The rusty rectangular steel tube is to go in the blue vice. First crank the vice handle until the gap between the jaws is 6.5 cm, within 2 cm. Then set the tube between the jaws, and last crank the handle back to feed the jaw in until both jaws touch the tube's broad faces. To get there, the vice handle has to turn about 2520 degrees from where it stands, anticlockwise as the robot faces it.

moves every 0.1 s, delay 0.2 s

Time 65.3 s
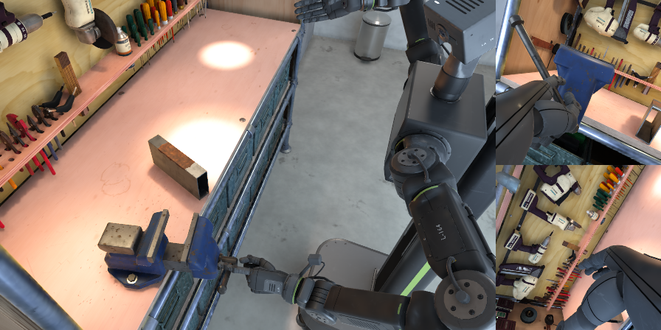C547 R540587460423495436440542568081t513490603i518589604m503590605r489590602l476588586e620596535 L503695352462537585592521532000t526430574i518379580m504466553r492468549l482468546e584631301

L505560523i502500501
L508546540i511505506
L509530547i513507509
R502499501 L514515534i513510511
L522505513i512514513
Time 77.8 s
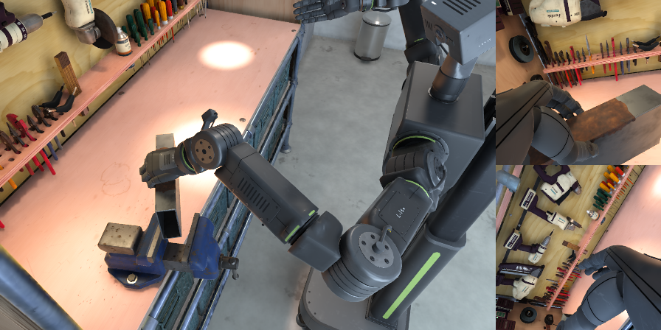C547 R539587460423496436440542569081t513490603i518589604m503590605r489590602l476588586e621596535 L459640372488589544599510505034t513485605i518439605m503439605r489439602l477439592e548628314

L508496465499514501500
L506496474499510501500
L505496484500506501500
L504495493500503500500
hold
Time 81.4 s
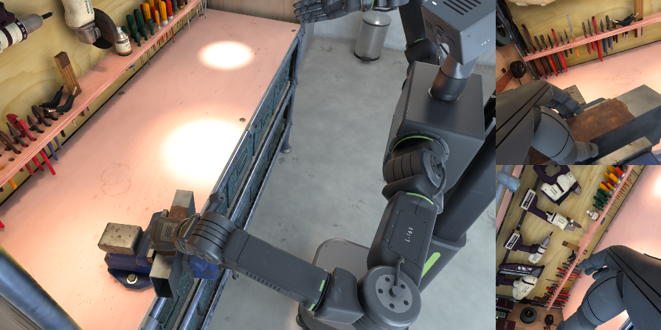C547 R539587460423496436440542569081t513490603i518589604m503590605r489590602l476588586e621596535 L462666357497589545599510487034t513485605i518439605m503439605r489439602l477439592e556640308

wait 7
Lt503455479i498524492m501512496r501506499l500501500
L503498501t500477494i499512497m501506498r501503499
Lt500501500i501500500m499500500r499500500l501500500
Li501499500m500499500r500499500l500499500
Lt500501500i501498500m500498500r500498500l500498500
Lt500501500i501498500m500498500r500498500l500497500
Lt500503500i501497500m500497500r500497500l500496500
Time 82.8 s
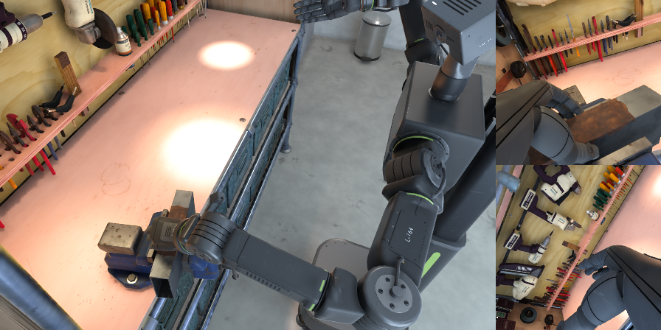C547 R539587460423496436440542569081t513490603i518589604m503590605r489590602l476588586e621596535 L462665357496589545599511487038t512487605i518437605m503437606r489438602l477438592e556640308

Lt500508500i500492500m500492500r500491500l500491500
Lt500507499i500489499m501489499r500489500l501492500
Lt500505499i499491499m501492499r501487499l500495500
Li499499500m500499500r500488499l500498500
Li499504500m500503500r500489499
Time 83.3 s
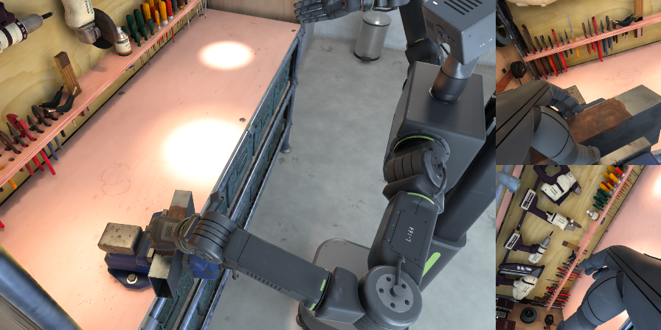C547 R539587460423495436440542569081t513490603i518589604m503590605r489590602l476588586e620596535 L462665357496589545599511487051t513490605i518426605m503427605r490432602l477428592e556640308

Lm500504500r500499500
Li500503500r500506501
Lm500501500r500507501
Lt499500500
Lt499499501r500504500
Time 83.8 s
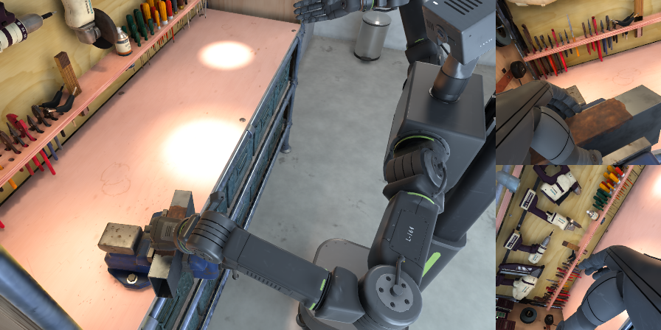C547 R539587460423496436440542569081t513490603i518589604m503590605r489590602l476588586e620596535 L462665357497589545599510487052t513494604i517429605m503429605r490425602l477427592e556640309

Lr499504500
Lr499504500
hold
Lt499499500
Lr500502500
L501496500
L502483499
L507469495500500501500r500501500e501498500
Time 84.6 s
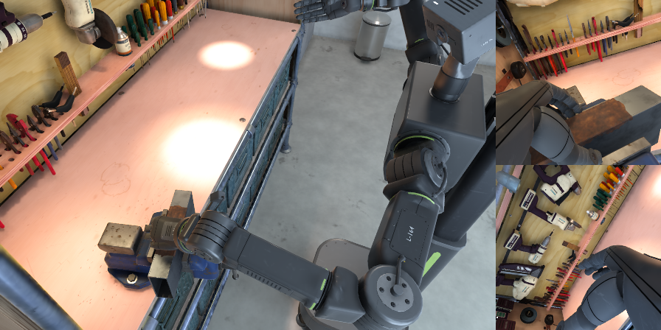C547 R539587460423495436440542569081t513490603i518589604m503590605r489590602l476588586e620596535 L462665357497589545599511486051t513493605i517429605m503429605r489429602l477427592e556640309

Re500501500 L516457487501500502500r500499500e511491494
L530457479502501503500t501500500r500498500e527488489
L547466471503501504500e548482481
L563474468504501505500
L575487474504500507500
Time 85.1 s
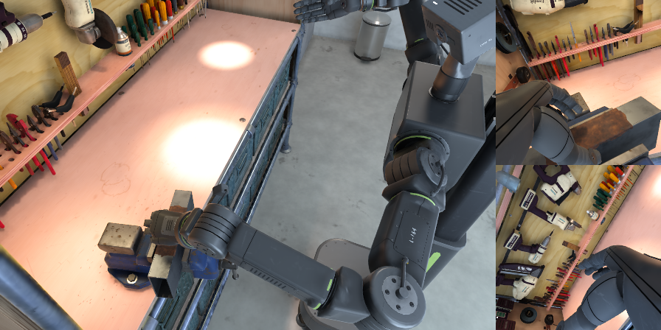C547 R539587460423495436440542568081t513490603i518589604m503590605r489590602l476588586e620596535 L465656355496588547598511487051t512492605i517429605m503429605r489430602l477427592e560640306

L578502488504499507500
L572521504505498506500
L565534514506498505500
L559543520507497504500
L555548524508496504500
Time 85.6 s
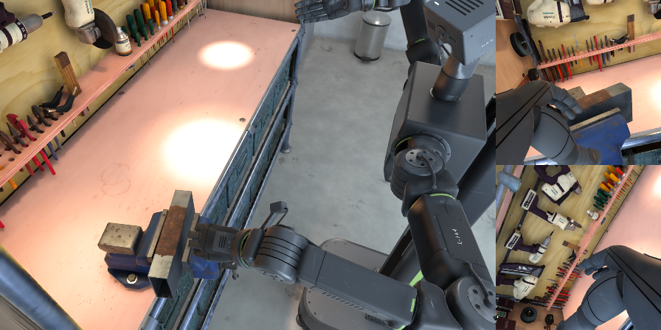C547 R540586460423495436440542569081t513490603i518589604m503590605r489590602l476588586e620596535 L492656348488585551597521489051t513492605i517429605m503429605r489429602l477427592e593632300

L551551528508496504500
L547552530508495504500
L542552531508495504500
L536551531509495504500e475455505
L531553530509494504500e453469501
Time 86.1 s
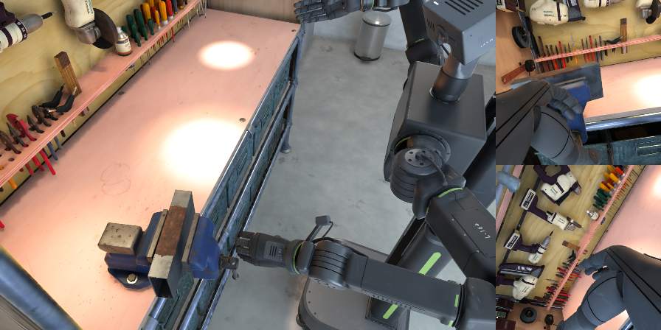C547 R539587460423495436440542569081t513490603i518589604m503590605r489590602l476588586e620596535 L511676357479579558596527497051t513492605i517429605m503429605r489429602l477427592e608626302

L525555527509492504500e427487500
L518555522508491504500e408500502
L512553518508491504500e399516507
L507550515508491503500e409534511
L502545512508490503500e431546510
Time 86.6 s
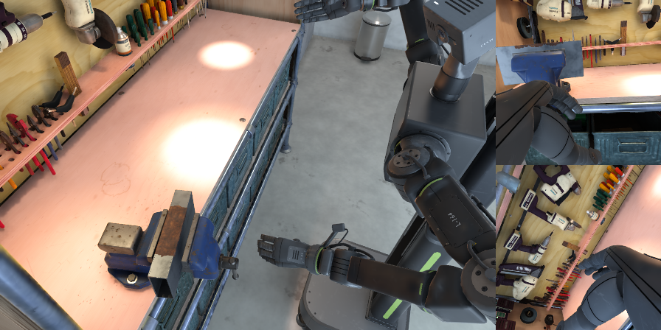C547 R540587460423495436440542569081t513490603i518589604m503590605r489590602l476588586e620596535 L521696369470570565594532509051t513492605i517429605m503429605r489429602l477427592e580619304

L500538508508491503500e455549508
L500525504505493502500
hold
hold
hold
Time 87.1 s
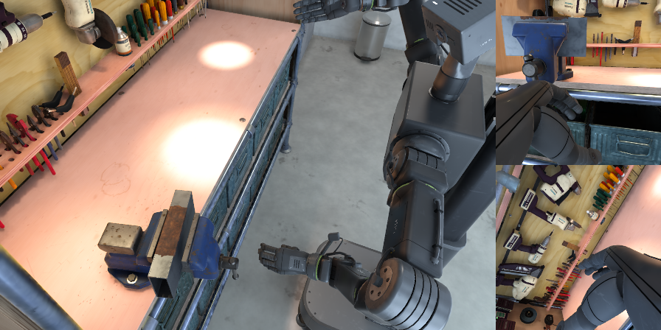C547 R539587460423496436440542569081t513490603i518589604m503590605r489590602l476588586e620596535 L520711373460562568591535522050t513492605i517429605m503429605r489429602l477427592e561634306

hold
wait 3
L501499500
L500500500
hold
hold
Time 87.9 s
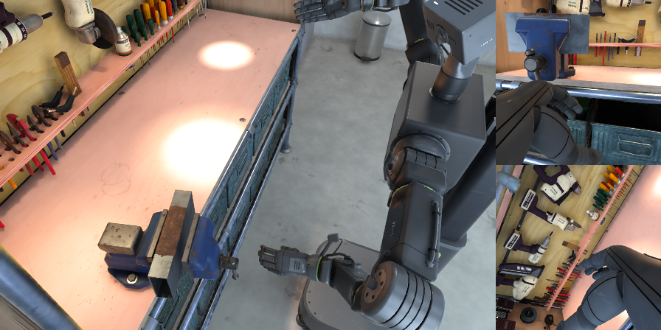C547 R539587460423495436440542569081t513490603i518589604m503590605r489590602l476588586e620596535 L520712373460562567591534523051t513492605i517429605m503429605r489429602l477427592e561634306

hold
L501499500t503499500i500497500m500502500r500502500
Lt511487500i500496501m500512501r500513500l498505501
Lt510473499i501481497m499513500r499515500l499518502
Lt508464492i502481496m500518494r500518496l499518502
Lt504460481i502481495m501517493r501517494l502517500
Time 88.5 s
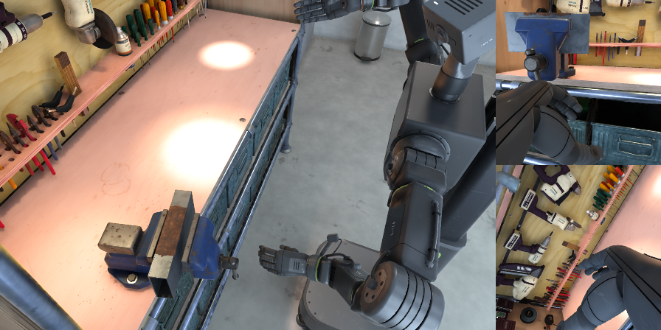C547 R539587460423495436440542569081t513490603i518589604m503590605r489590602l476588586e620596535 L520712372460562567591534523035t522476605i518418605m503440606r489441602l475437594e561634306

Lt503462474i502482493m501517492r502517493l505516497
Lt502472474i502483491m501515490r502515491l506515496
Lt501484483i502485490m500514489r502514490l506515495
Li502487490m501513488r501513489l505514493
Li502487488m500511487r501511488l505513492
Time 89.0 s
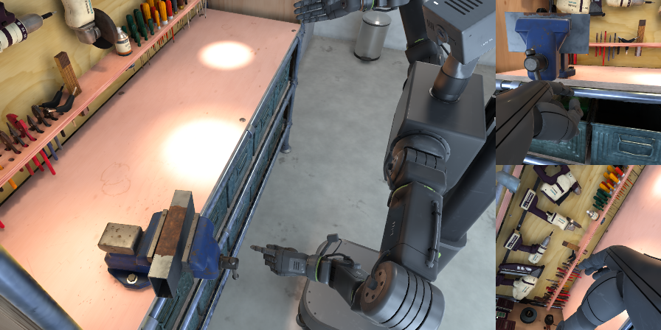C547 R539587460423495436440542569081t513490603i518589604m503590605r489590602l476588586e620596535 L520712372460562567591534523000t526432576i521394594m504463592r491463591l481459591e561634306

Li501490490m500510487r501510487
Lt501501500m500507487r501509487l505506494
Lt503501499i500497497m500504489r501507487l505501496
Lt502501500m500501492r501503490l504501496
L500499501t498500501m500499494r500501492l503501496
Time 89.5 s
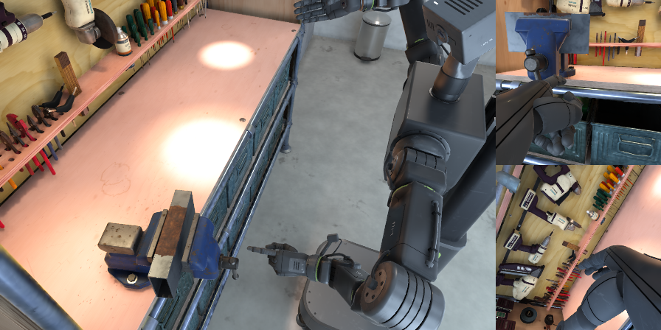C547 R539587460423495436440542569081t513490603i518589604m503590605r489590602l476588586e620596535 L520712372460562567591534523000t527430573i522380582m504477573r493479572l484473581e561634306

L493499502t497500500m500498494r500499494l503501496
L484500502t498500500m500498494r500499494l503501495
L470502503m500498495r500498495l503501495
L460506501m500497495r500498495l502501495
L465514493m500497495r500497495l502501495
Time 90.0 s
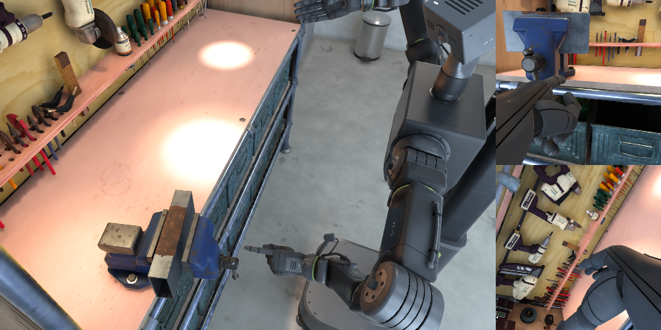C547 R539587460423495436440542569081t513490603i518589604m503590605r489590602l476588586e620596535 L516713373460562567591534523000t526430573i522379581m504474563r493478561l486475575e561635306

L475522481m500497496r499497495l502501495
L486524467m500497496r499497496l501501495
L491520456m500496496r499497496l501501495
L493506446m500496496r499497496l501500495
L492489440m500497497r500496496l501500495
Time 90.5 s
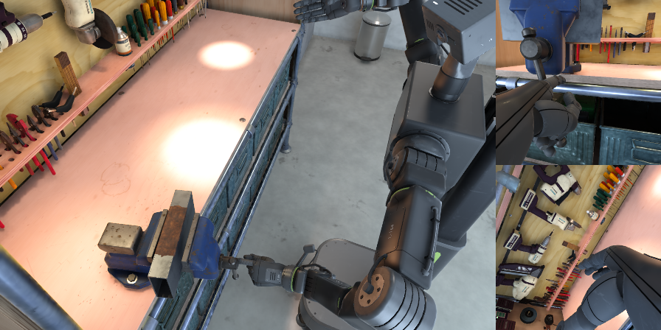C547 R539587460423496436440542569081t513490603i518589604m503590605r489590602l476588586e620596535 L505720365460562568591535523000t526430573i525380582m504469556r492473554l486477568e560639307

L493468444i494498497r500496497l501500495
L494450456i491496494r500497498l501499495
L497437478i490493490l501499495
L500432501i494491487l500499496
L504438528i502490486l500499496
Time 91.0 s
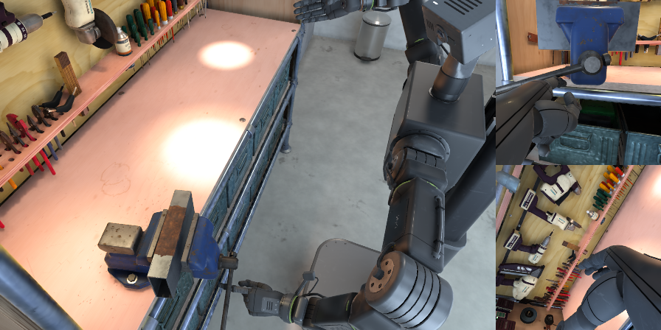C547 R539587460423496436440542569081t513490603i518589604m503590605r489590602l476588586e620596535 L502709347460562567591534522000t526430573i516381583m504466554r492468549l486477560e562623308

L506451548i514493490l500499496
L509474562i514498498l500498496
L509497566i514505508l500498496
L509523560500501501500i514506508l500498496
L507544548i513506507l500498496
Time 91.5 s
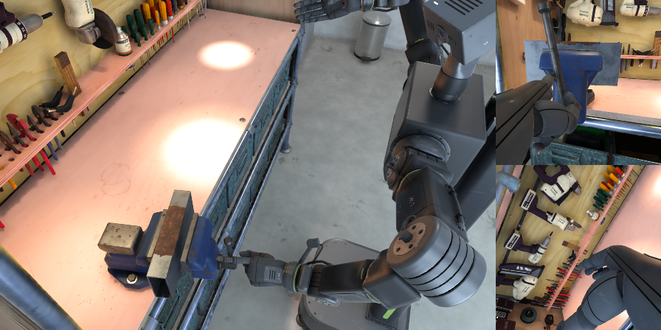C547 R539587460423495436440542569081t513490603i518589604m503590605r489590602l476588586e620596535 L504693363459562567591534524000t526430573i522374573m504466554r492468549l485475554e565612310

L504558526i508508509l499498496
L502564503i499509510l499498497
L499560478i487510512l499497497
L497549458i485509510l500497497
L494527442i486505505l499497497
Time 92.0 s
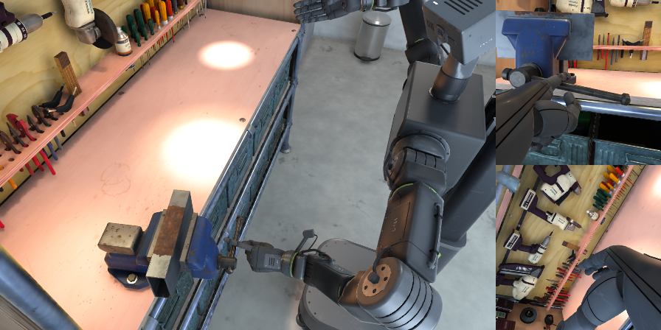C547 R539587460423496436440542569081t513490603i518589604m503590605r489590602l476588586e620596535 L505713372459561568591535523000t526430573i531384585m504466554r492468549l483472549e559637307

L494505435i486499498
L493479439i487491489
L494458449i489489487e501444508
L495441470i497487485e501434514
L498432492i509488485
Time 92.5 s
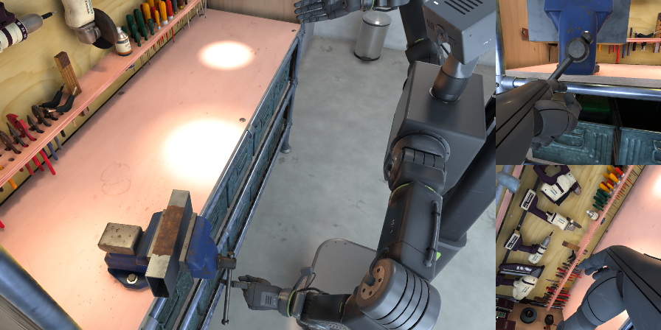C547 R539587460423495436440542568081t513490603i518589604m503590605r489590602l476588586e620596535 L502715350460562568591535522000t526430573i512385586m504466554r492468549l482469546e560630308

L501435519i515488485
L505444541i515491486
L507465558i515496493
L509487565i514503503
L509514563i513509512
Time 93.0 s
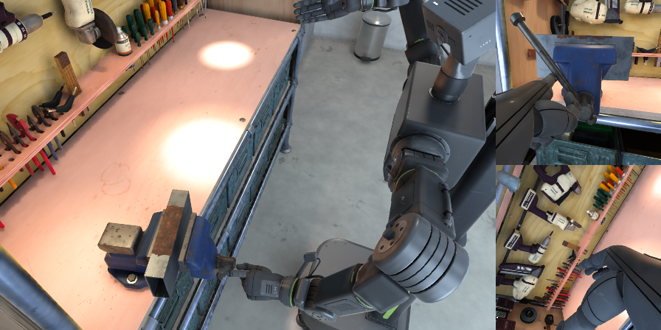C547 R539587460423495436440542569081t513490603i518589604m503590605r489590602l476588586e620596535 L502694356459562567591534524000t526430573i521372570m504466554r492468549l482469546e562609313

L508536553i510512514
L506553534i502513515
L503563513i492511513
L500562487i486501502
L498554466i487493493
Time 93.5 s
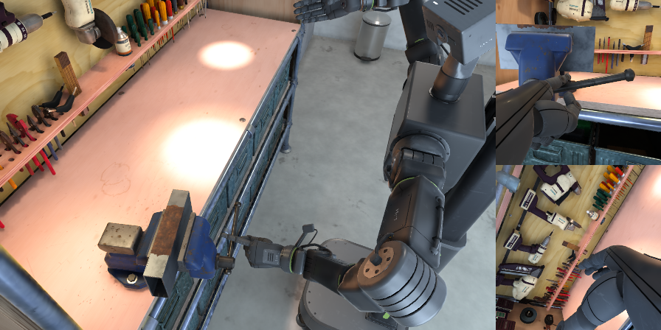C547 R539587460423496436440542569081t513490603i518589604m503590605r489590602l476588586e620596535 L504707374459561568591535524000t526430573i530385587m504466554r492468549l482469546e558630308

L495536447i487494492
L494515437i487495492
L493488436i489495492
L493466443i495495491
L495446461i505493491
